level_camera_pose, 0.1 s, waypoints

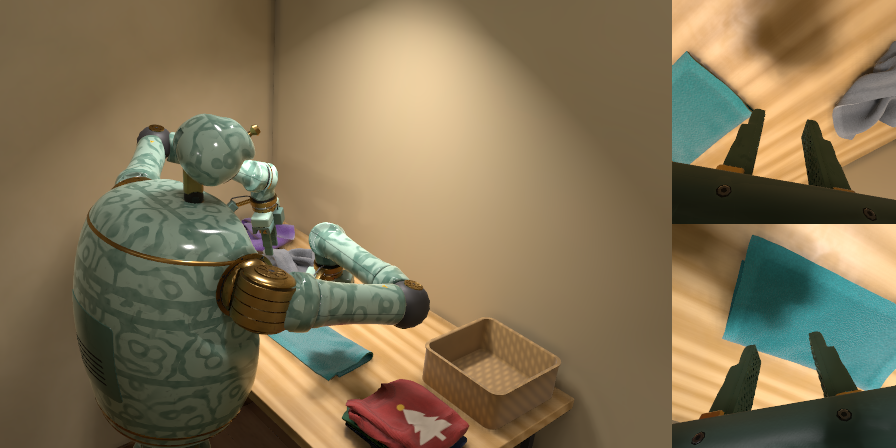R 40 919 1456, 8 100 5, -98 7 21, 46. L -123 861 1693, 14 98 13, 17 -15 97, 35. Base. Camera 1041, 2 42 91, 100 -6 0
R510730614508600505402507521046 L469715673514598513517485597035 B500500500

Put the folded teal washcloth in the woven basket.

R508730620505600503410503544046 L469711684513598513496488599035 B500499500
